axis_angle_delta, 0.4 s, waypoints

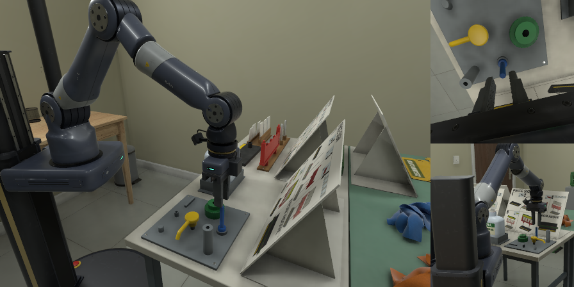R 561 -240 112, 0 0 -100, 43 90 0, 25. Camera 558 -749 450, -2 93 -35, 100 2 0

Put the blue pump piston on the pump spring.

position: 0.1 0.1 -3.9; rotation: -0.34 -0.94 -0.09 0.1
